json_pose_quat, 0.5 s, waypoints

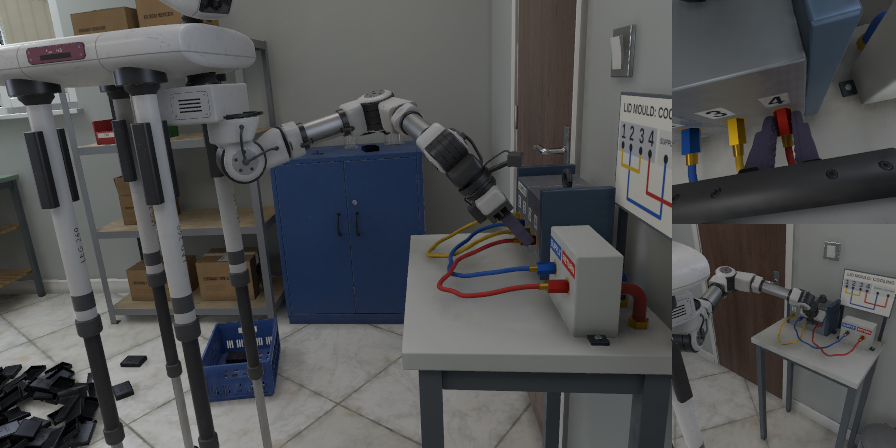R 861 -151 72, 64 2 -77, 4 -100 1, 18. Base. Camera 718 -1110 380, -22 94 -27, 98 20 -8
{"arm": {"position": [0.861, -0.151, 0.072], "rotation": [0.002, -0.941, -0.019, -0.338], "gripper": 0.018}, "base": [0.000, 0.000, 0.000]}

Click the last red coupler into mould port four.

{"arm": {"position": [0.860, -0.150, 0.072], "rotation": [0.002, -0.941, -0.019, -0.339], "gripper": 0.033}, "base": [-0.001, 0.000, 0.000]}
